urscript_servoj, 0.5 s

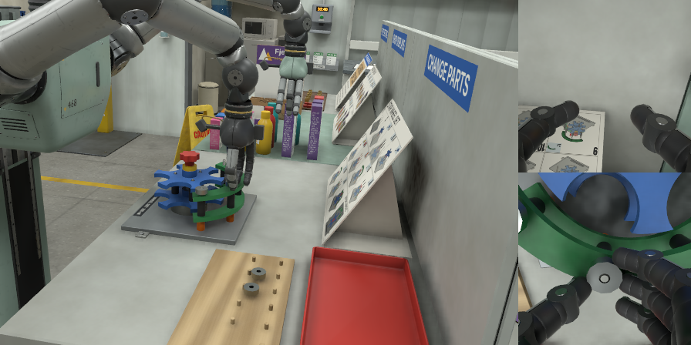R joints 121 13 -115 100 -67 26 87, 509 -35 116, 0 0 -100, 3 100 0, 20, tips 0 -19 145, 23 15 147, 0 19 147, -23 15 147. L joints 137 32 -139 83 -75 40 39, 589 327 215, 0 -1 -100, 0 100 -1, 41, tips 0 30 145, 23 -102 129, 0 -28 146, -23 -100 131. Torso joints 672. Base. Camera 704 -1021 495, -13 93 -34, 98 16 6
servoj([2.1049, 0.2291, -2.0058, 1.7411, -1.1776, 0.4607, 1.5208]) # right
rq_move(214) # right
set_thumb([0.000, -0.019, 0.145]) # right
set_index([0.023, 0.015, 0.147]) # right
set_middle([0.000, 0.019, 0.147]) # right
set_ring([-0.023, 0.015, 0.147]) # right
servoj([2.3831, 0.5672, -2.4275, 1.4424, -1.3162, 0.7020, 0.6764]) # left
rq_move(173) # left
set_thumb([0.000, 0.030, 0.145]) # left
set_index([0.023, -0.102, 0.129]) # left
set_middle([0.000, -0.028, 0.146]) # left
set_ring([-0.023, -0.100, 0.131]) # left
set_torso([0.672])
set_base([0.000, 0.000, 0.0000])

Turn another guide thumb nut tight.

servoj([2.0943, 0.2328, -1.9919, 1.7387, -1.1950, 0.4545, 1.6058]) # right
rq_move(249) # right
set_thumb([0.000, -0.003, 0.139]) # right
set_index([0.023, 0.006, 0.143]) # right
set_middle([0.000, 0.007, 0.143]) # right
set_ring([-0.023, 0.006, 0.144]) # right
rq_move(172) # left
set_index([0.023, -0.102, 0.130]) # left
set_ring([-0.023, -0.104, 0.128]) # left
set_base([0.000, 0.000, -0.0001])
